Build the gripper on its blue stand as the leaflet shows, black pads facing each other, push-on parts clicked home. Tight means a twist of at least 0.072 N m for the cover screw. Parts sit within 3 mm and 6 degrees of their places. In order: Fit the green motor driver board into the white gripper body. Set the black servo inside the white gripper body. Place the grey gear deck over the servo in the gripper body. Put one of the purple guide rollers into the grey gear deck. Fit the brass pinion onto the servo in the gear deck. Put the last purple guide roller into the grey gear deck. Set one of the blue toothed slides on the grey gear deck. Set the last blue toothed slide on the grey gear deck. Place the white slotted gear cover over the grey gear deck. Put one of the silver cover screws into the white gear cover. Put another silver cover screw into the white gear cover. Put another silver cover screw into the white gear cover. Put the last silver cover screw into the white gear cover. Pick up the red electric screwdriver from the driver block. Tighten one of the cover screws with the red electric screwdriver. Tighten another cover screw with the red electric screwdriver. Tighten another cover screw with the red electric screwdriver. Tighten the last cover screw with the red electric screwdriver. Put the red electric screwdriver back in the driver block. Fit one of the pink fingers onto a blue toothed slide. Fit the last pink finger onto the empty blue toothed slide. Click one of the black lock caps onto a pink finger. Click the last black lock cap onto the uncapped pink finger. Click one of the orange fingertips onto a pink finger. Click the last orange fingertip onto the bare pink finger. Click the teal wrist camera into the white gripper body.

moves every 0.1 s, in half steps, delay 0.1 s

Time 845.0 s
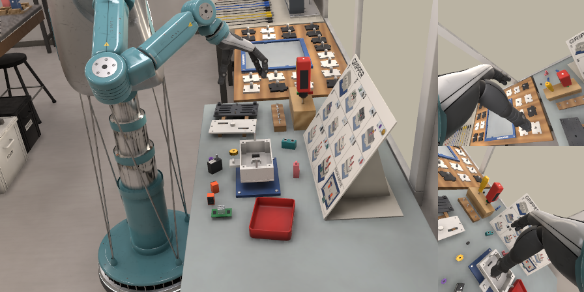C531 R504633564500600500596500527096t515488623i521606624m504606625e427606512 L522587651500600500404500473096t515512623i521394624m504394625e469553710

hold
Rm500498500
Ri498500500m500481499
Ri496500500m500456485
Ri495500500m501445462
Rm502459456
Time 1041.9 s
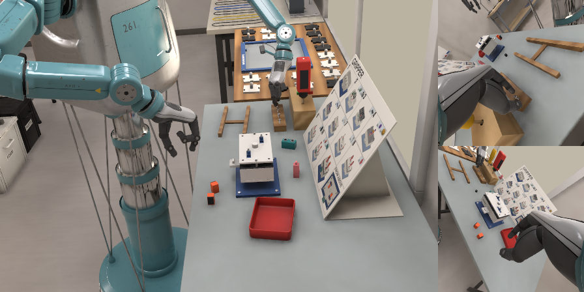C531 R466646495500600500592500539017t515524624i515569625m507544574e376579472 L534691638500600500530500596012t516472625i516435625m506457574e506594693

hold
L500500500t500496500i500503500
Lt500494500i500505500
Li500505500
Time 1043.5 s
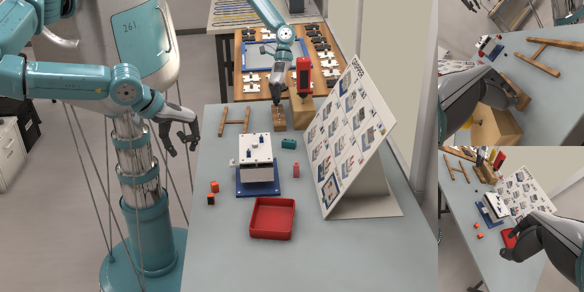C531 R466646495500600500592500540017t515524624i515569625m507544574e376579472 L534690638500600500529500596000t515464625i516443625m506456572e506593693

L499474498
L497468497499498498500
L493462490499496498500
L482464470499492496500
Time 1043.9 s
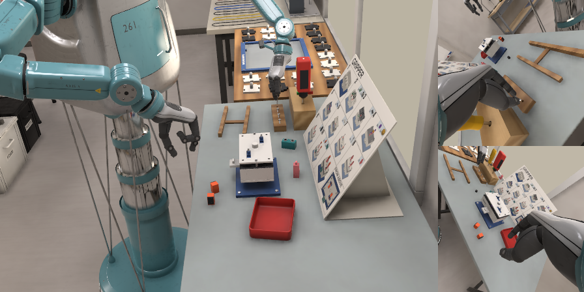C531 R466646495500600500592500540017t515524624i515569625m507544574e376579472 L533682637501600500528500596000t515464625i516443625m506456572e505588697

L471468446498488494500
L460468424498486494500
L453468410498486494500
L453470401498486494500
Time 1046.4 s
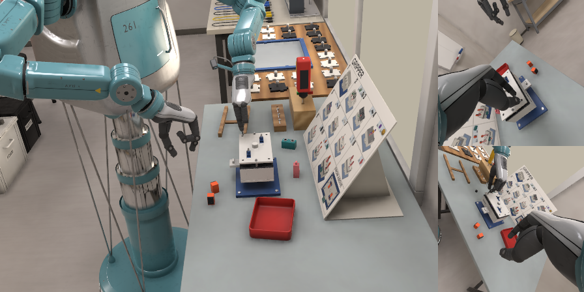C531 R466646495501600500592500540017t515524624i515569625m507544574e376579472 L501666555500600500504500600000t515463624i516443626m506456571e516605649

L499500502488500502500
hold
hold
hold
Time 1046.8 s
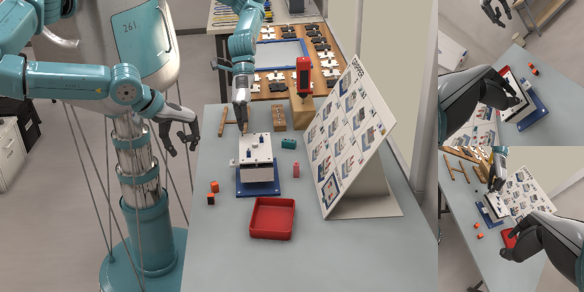C531 R466646495501600500592500540017t515524624i515569625m507544574e376579472 L501666555499600495504505600000t515463624i516443626m506456571e515606652

hold
L500502500498500501500
hold
L500502500
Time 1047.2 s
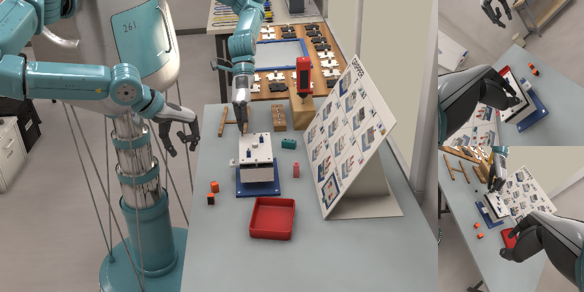C531 R466646495500600500592500540017t515524624i515569625m507544574e376579472 L501666555499600494504506600000t515463624i516443626m506456571e515606652

hold
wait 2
L500500500498500499500
L500502500
hold
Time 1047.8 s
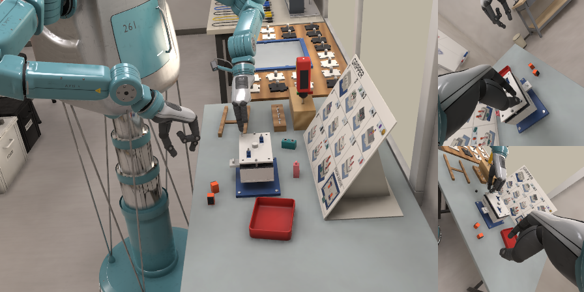C531 R466646495501600500592500540017t515524624i515569625m507544574e376579472 L501667555500600493504507600000t515463624i516443626m506456571e515607653

L500502500
L500502500
L500504500
hold
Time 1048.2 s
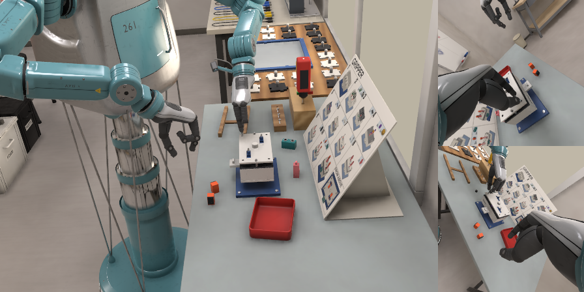C531 R466646495500600500592500540017t515524624i515569625m507544574e376579472 L501667555500600493504507600000t515463624i516443626m506456571e515607653

hold
hold
L500506500
L500514500
L498518501
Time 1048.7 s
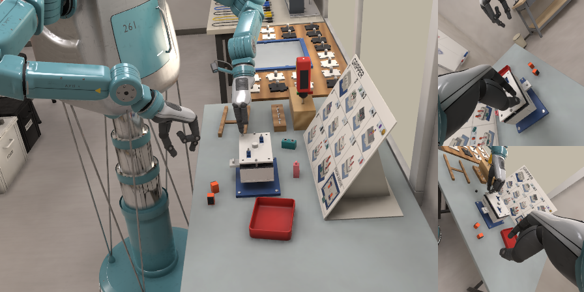C531 R466646495501600500592500540017t515524624i515569625m507544574e376579472 L501669555500600493504507600000t515463624i516443626m506456571e514608653

L500518500
L500512500
L500506500t500499500
Li500501500
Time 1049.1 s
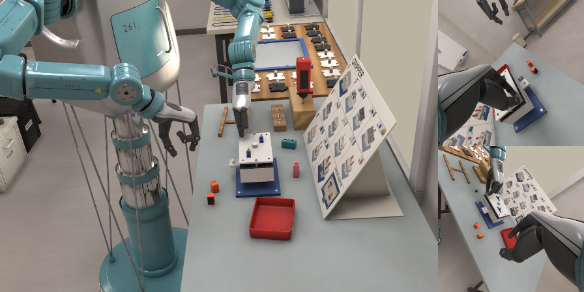C531 R466646495500600500592500540017t515524624i515569625m507544574e376579472 L501671555500600493504507600000t515463624i516443626m506456571e514609652

Lt500501500i500499500
Lt500501500i500498500
Lt500502500i500498500
Lt500503500i499497500
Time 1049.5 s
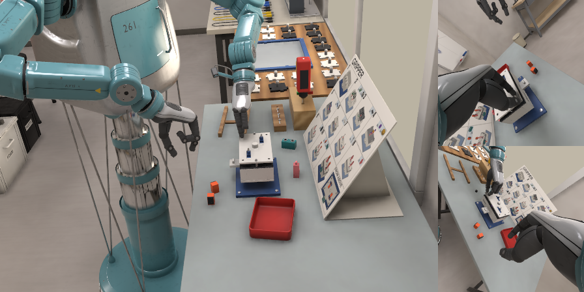C531 R466646495500600500592500540017t515524624i515569625m507544574e376579472 L501671555500600493504507600001t515465625i516441626m506456571e513609652

Lt500504500i499495500
Lt500502500i499497500m500500502
Lt500501500
Lm500500502
Lm500500502
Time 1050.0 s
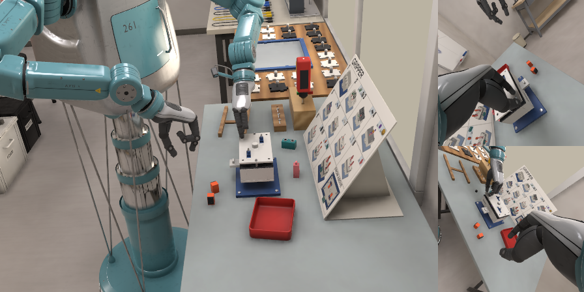C531 R466646495500600500592500540017t515524624i515569625m507544574e376579472 L501671555500600493504507600006t515468625i515438626m506457574e513609652

Li500501499
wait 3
L500482500
L501464502t500503500i500497500
L506464513t500504500i500495500
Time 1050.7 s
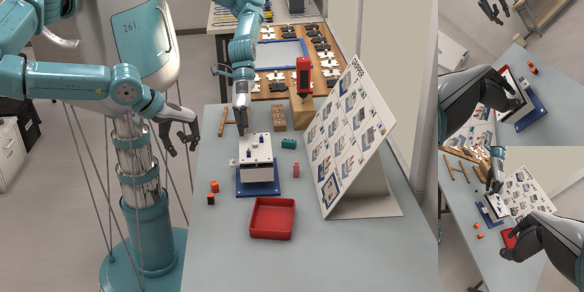C531 R466646495500600500592500540017t515524624i515569625m507544574e376579472 L501668555500600493504507600006t515468625i515438625m506456574e514607653

L511474528t500504500
L520488550502500501500
L528498569
L534508584502498501500
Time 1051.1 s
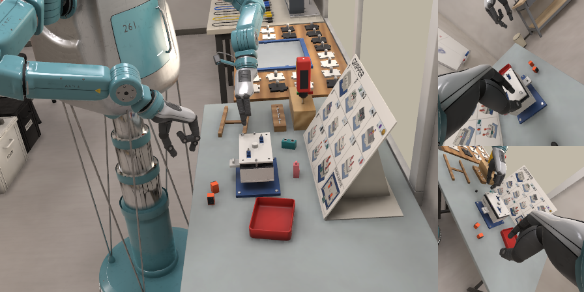C531 R466646495501600500592499540017t515524624i515569625m507544574e376579472 L505664565500600494504506600012t515472625i516434625m506456574e516603662

L539514593e496462576
L540518596502500501500
L540518596
L540520596502500501500
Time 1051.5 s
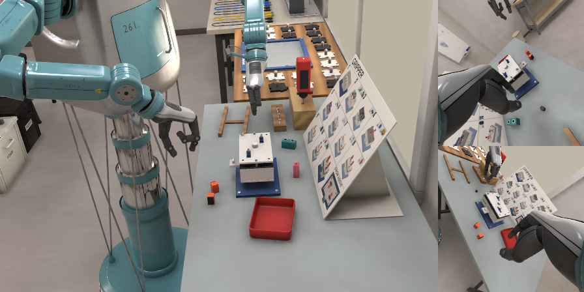C531 R466646495501600500592500540017t515524624i515569625m507544574e376579472 L514668585499600495503505600012t515472625i516434625m506456574e514595679

L540524596504500501500
L541526594
L541526594504500499500
L541528592504500499500
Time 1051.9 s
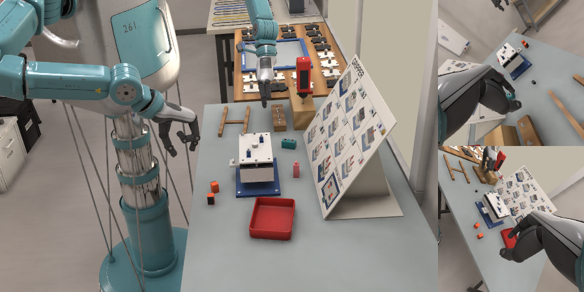C531 R466646495501600500592499540017t515524624i515569625m507544574e376579472 L523673606499600497503503600012t515472625i516434625m506456574e510588690

L538530591
L535530581504502499500
L531530568
L524530551
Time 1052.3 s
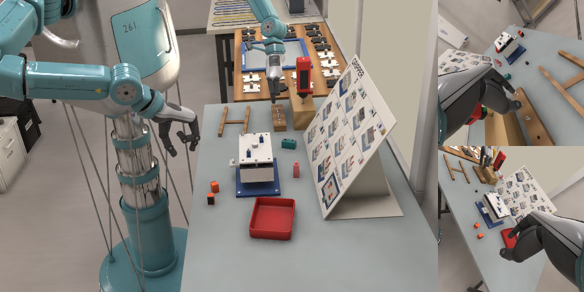C531 R466646495501600500592500540017t515524624i515569625m507544574e376579472 L531679623500600499503501600012t515472625i516434625m506456574e506588696

L518532536502500499500
L508532519
L502530506
L500518500
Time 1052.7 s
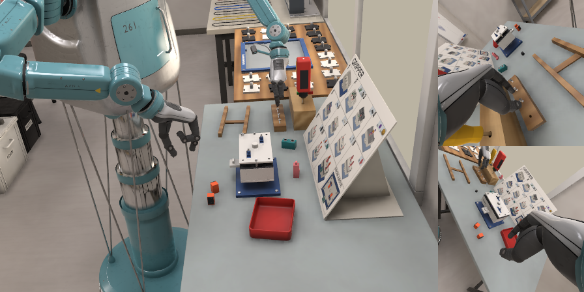C531 R466646495500600500592500539017t515524624i515569625m507544574e376579472 L533686628500600500503500600012t515472625i516434625m506456574e505591695

L500506500
hold
hold
L500512500
L502524501
